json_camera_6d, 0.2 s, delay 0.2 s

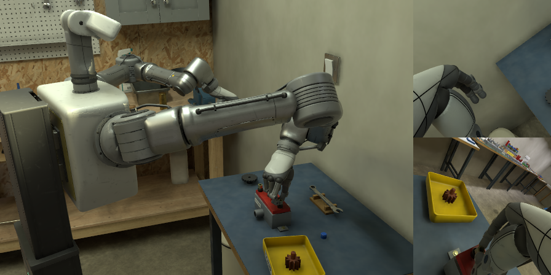R 210 188 1165, 0 95 32, -62 24 -74, 1, tips 18 38 122, 19 63 123, 7 49 68, -11 46 60. L 84 -55 1503, 4 93 37, -96 13 -24, 69, tips 12 -8 134, 25 -93 136, 7 -93 135, -11 -43 71. Base. Camera 692, -4 -93 -37
{"right": {"position": [0.210, 0.188, 1.165], "rotation": [0.782, 0.201, -0.590, -0.623, 0.244, -0.743], "gripper": 0.001, "thumb": [0.018, 0.038, 0.122], "index": [0.019, 0.063, 0.123], "middle": [0.007, 0.049, 0.068], "ring": [-0.011, 0.046, 0.060]}, "left": {"position": [0.084, -0.055, 1.503], "rotation": [0.268, 0.346, -0.899, -0.963, 0.131, -0.236], "gripper": 0.069, "thumb": [0.012, -0.008, 0.134], "index": [0.025, -0.093, 0.136], "middle": [0.007, -0.093, 0.135], "ring": [-0.011, -0.043, 0.071]}, "base": [0.000, 0.000, 0.000]}

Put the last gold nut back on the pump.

{"right": {"position": [0.211, 0.189, 1.166], "rotation": [0.276, 0.342, -0.898, -0.961, 0.073, -0.267], "gripper": 0.000, "thumb": [0.018, 0.045, 0.120], "index": [0.020, 0.056, 0.120], "middle": [0.007, 0.048, 0.068], "ring": [-0.011, 0.046, 0.060]}, "left": {"position": [0.085, -0.055, 1.502], "rotation": [0.268, 0.348, -0.898, -0.963, 0.130, -0.237], "gripper": 0.069, "thumb": [0.011, -0.009, 0.134], "index": [0.025, -0.093, 0.136], "middle": [0.007, -0.093, 0.136], "ring": [-0.011, -0.043, 0.071]}, "base": [0.000, 0.000, 0.000]}
